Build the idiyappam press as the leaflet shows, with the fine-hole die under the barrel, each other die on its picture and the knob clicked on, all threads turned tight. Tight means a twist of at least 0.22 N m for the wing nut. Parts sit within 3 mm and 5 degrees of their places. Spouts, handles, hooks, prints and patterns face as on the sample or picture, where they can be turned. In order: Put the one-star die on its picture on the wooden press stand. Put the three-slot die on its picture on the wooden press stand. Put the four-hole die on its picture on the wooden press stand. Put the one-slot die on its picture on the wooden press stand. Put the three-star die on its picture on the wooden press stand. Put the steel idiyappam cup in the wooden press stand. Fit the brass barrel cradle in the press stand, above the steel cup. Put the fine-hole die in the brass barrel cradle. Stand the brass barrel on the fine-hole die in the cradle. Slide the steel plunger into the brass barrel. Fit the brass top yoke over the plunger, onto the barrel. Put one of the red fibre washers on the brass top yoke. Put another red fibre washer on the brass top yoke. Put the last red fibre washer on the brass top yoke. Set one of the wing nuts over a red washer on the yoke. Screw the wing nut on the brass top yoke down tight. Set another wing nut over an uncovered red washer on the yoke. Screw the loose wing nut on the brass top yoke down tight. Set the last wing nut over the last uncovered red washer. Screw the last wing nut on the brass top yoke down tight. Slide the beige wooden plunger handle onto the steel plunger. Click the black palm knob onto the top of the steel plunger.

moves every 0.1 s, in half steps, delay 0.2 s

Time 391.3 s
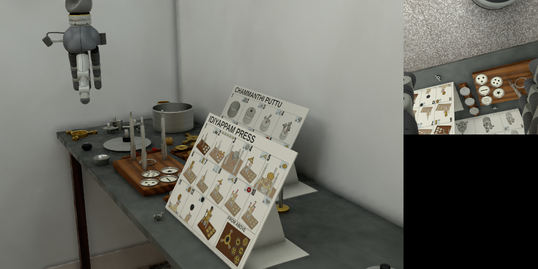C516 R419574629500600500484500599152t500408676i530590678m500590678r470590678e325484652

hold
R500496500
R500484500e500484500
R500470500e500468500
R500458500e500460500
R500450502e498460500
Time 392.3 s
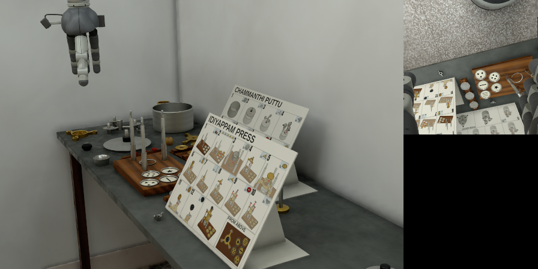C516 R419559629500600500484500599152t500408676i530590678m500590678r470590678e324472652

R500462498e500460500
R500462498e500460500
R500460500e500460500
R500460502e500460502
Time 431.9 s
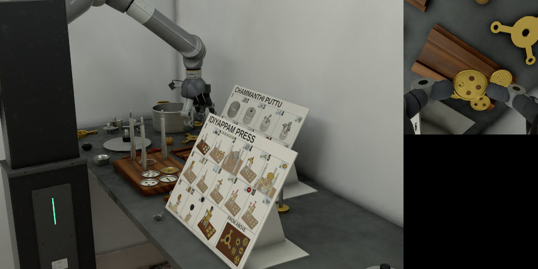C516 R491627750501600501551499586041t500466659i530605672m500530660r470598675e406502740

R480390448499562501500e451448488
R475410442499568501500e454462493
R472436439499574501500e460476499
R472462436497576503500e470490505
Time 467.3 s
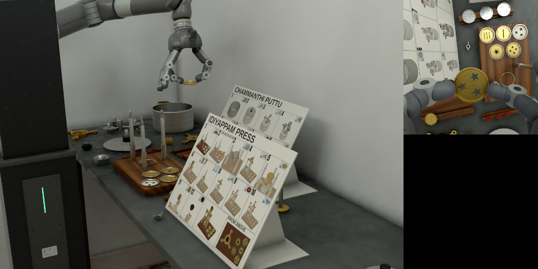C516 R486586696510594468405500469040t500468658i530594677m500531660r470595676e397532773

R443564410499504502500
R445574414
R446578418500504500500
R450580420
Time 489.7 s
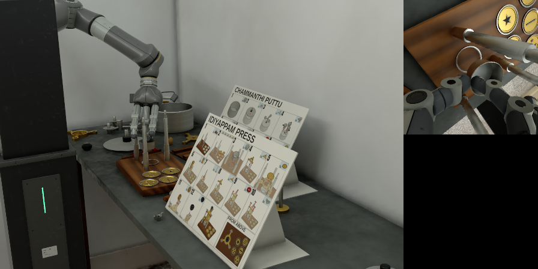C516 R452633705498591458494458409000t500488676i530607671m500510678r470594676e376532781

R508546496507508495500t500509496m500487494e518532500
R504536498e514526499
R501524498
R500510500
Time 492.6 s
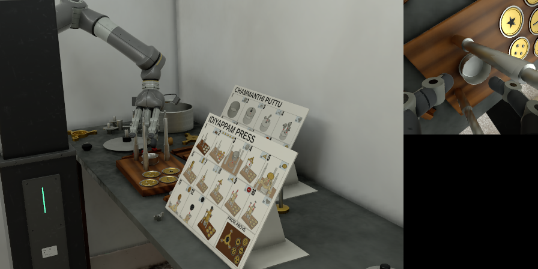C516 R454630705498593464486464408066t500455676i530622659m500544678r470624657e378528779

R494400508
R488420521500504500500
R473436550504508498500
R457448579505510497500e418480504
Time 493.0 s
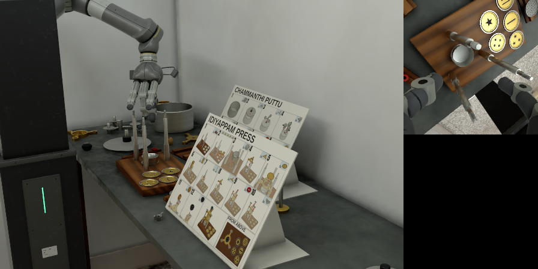C516 R452607708498594465484465408081t500447676i530622659m500551678r470624657e371514777

R446468598505512497500e407496508
R440492604507514495500e404508508
R439514606510514495500e408520506
R435530605510512495500
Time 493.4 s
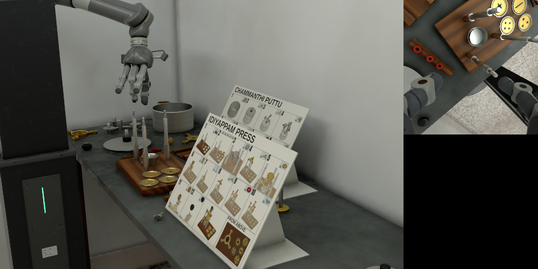C516 R441601726499595469476470408081t500447676i530622659m500551678r470624657e351512778

R433540601508512496500
R431544596508514496500
R427546593508514494500
R422546589509512492500
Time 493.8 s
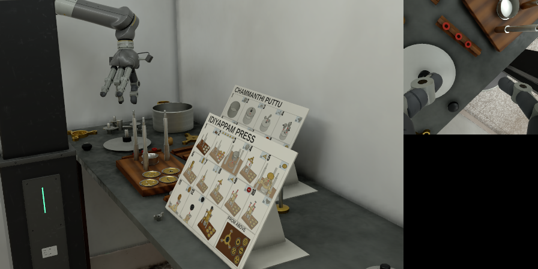C516 R425610751501597476464478409081t500447676i530622659m500551678r470624657e331520778

R418546585508512494500
R418546585508514494500
R418546585508512494500e411558466
R414546582508512494500e419564463
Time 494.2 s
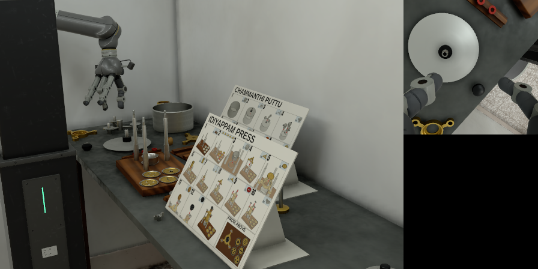C516 R407620770505598480454485412081t500447676i530622659m500551678r470624657e310531773

R414546579508512494500
R416546581508512494500
R417546582506512492500
R417544582506512492500
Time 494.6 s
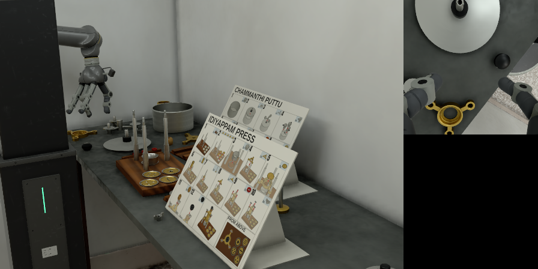C516 R389630788509598484445492417081t500447676i530622659m500551678r470624657e293545764

R420542576506512492500
R428540570505510494500
R446530551504508495500e483540477
R465520536504506498500e490534484
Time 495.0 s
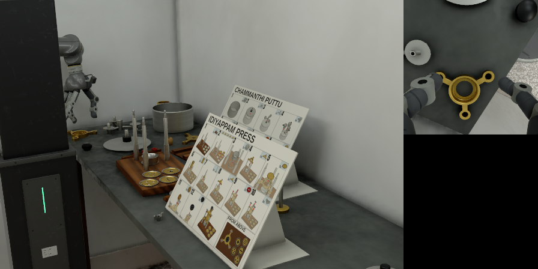C516 R373638802514598486439497421081t500447676i530622659m500551678r470624657e284557756

R482508519503502500500e495514493
hold
hold
hold
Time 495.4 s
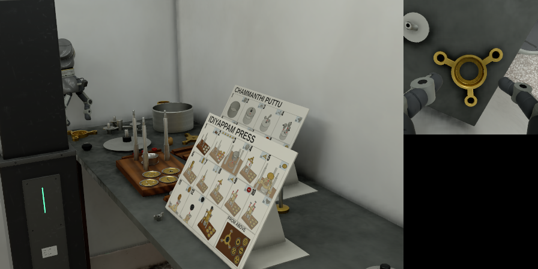C516 R368641807515598487436499423081t500447676i530622659m500551678r470624657e283561754

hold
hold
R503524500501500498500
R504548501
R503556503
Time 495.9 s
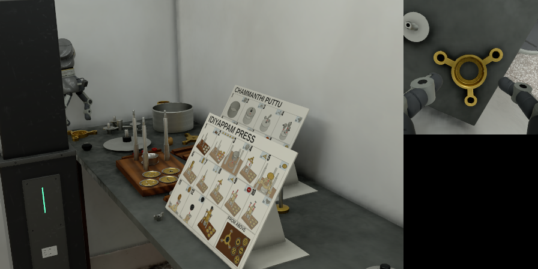C516 R369642807515598488436500423081t500447676i530622659m500551678r470624657e283563754

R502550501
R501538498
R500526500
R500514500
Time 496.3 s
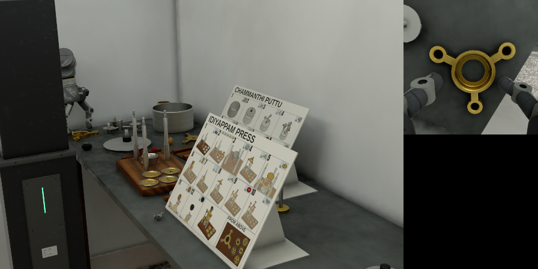C516 R369652808515598488436500423081t500447676i530622659m500551678r470624657e284570753

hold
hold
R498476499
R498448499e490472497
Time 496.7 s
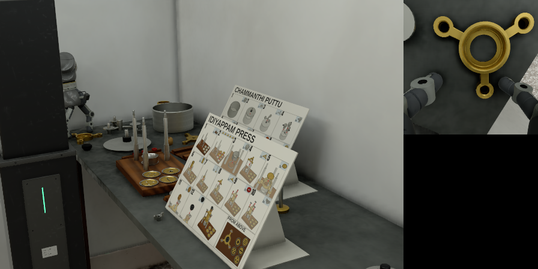C516 R369654808515598488436500423082t500447676i530622659m500552678r470624657e285570754

R500436500
R501442498
R500466500
hold
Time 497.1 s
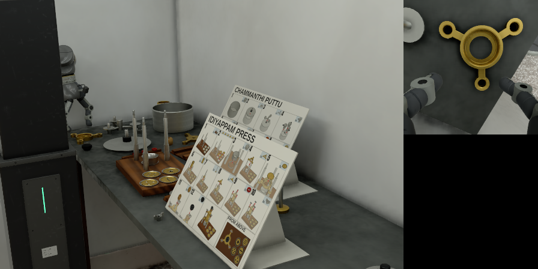C516 R369643807515598488437500423082t500447676i530622659m500552678r470624657e283563754

hold
hold
R517500477
R530498455500502500500
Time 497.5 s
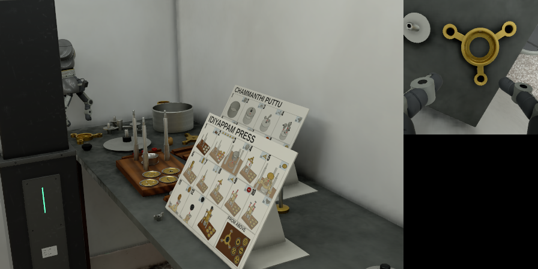C516 R369641808515598488437500423082t500447676i530622659m500552678r470624657e283562754

R534498448
R529498456
R516498475
hold
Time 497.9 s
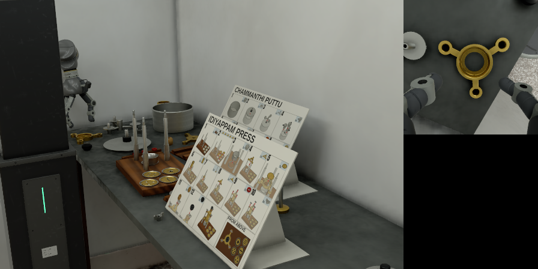C516 R376641798515598488436500423082t500447676i530622659m500552678r470624657e283561754

hold
hold
R500524500e504526498
R500548500
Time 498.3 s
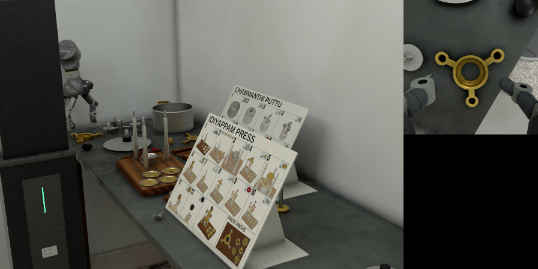C516 R376641797515598488436500423082t500447676i530622659m500552678r470624657e282560754

R500556500
R499548502
R500538500
R500526500
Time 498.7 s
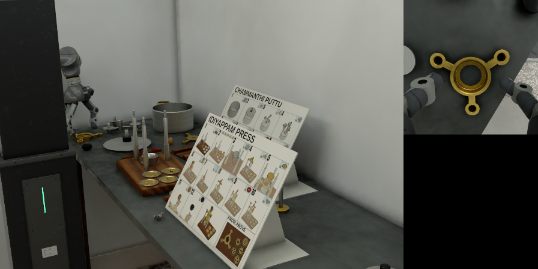C516 R376650797515598488436500423082t500447676i530622659m500552678r470624657e284569753

hold
hold
R500504500
R500504500500500500500
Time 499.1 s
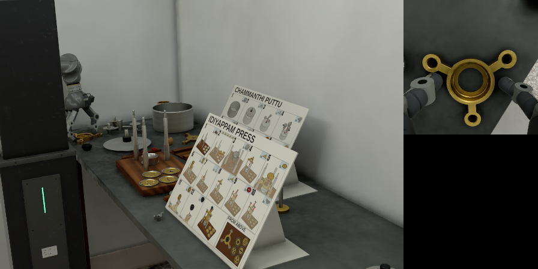C516 R376654797515598487436500423082t500447676i530622659m500552678r470624657e284570753

hold
hold
Rt500504500i500503498m500496500
Rt500505500m500495500
hold
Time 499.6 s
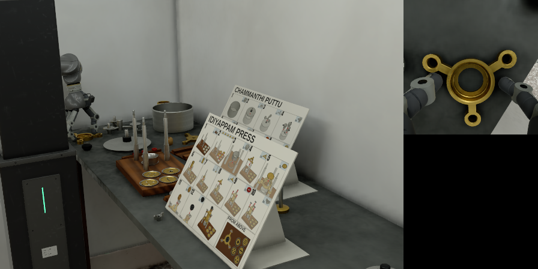C516 R376654797514598487436500423081t500447676i530623659m500552678r470624657e284570753

Rt500505500
Rt500505500m500495500
Rt500505500
Rt500505500m500500501
Rt500505500m500501500
Rt500505500
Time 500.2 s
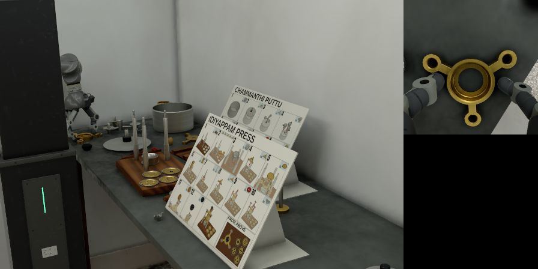C516 R376654797515598488436500423075t500452676i530625657m500550678r470624657e284570753

Rt500505500
Rt500505500
Rt500505500
Rt500505500
Rt500505500
Rt500505500
Rt500505500
Rt500504499m500495500
Rt500511498i500495505m500483499r500497503
Rt500519496i500493506m500471496r500493506
Rt500520495i500493506m500471494r500491508
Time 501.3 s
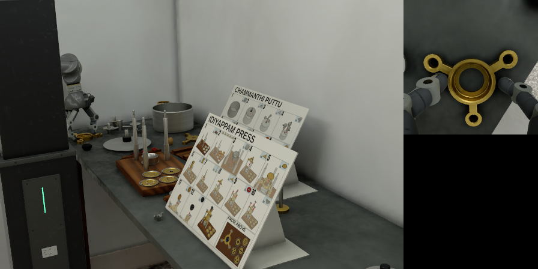C516 R376654797515598488436500423071t500455676i530625657m500550678r470624657e284571753

Rt500522495i500490508m500470493r500492506
Rt500522495i500493505r500492506
Ri500495503r500493505
Rm500470493
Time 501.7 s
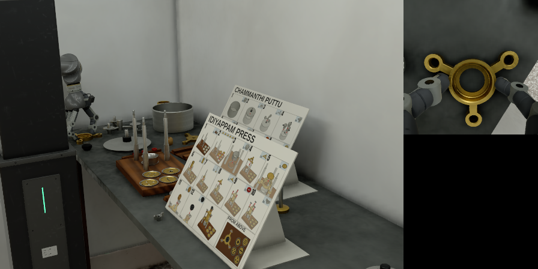C516 R376654797515598488436500423063t500458675i530612667m500545677r470613667e284570753

hold
R498502499
R498490499i500504497r500502499
R498474499
